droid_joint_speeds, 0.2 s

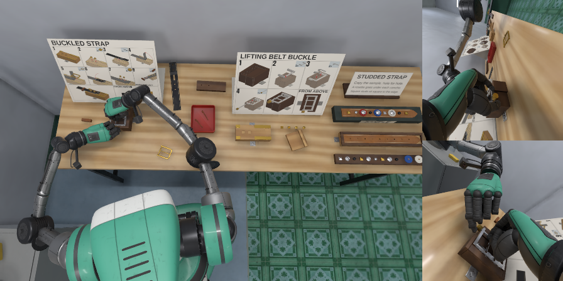R joints 90 0 -62 47 102 -69 -55, 600 148 62, -2 25 -97, -3 97 25, 0, tips 21 44 81, 18 42 121, 6 43 74, -10 40 66, -22 38 60. L joints 47 57 -27 107 104 -58 -84, 554 164 54, 57 -29 -77, 17 96 -23, 15, tips 15 -26 124, 15 -68 125, 6 -43 74, -10 -40 66, -21 -39 59. Torso joints 168. Base. Camera 121 -187 1149, 28 -5 -96, -16 -99 1

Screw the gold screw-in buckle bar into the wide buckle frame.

[0.00, 0.00, 0.00, 0.00, 0.00, 0.00, 0.00, 1.00, 0.000, 0.000, 0.000, 0.000, 0.000, 0.000, 0.000, 0.000, 0.000, 0.000, 0.000, 0.000, 0.000, 0.000, 0.000, -0.79, -0.40, 0.68, -0.48, 1.25, 0.10, -0.82, 0.85, 0.000, 0.000, 0.000, 0.000, 0.000, 0.000, 0.000, 0.000, 0.000, 0.000, 0.000, 0.000, 0.000, 0.000, 0.000, 0.000, 0.000, 0.000, 0.00]
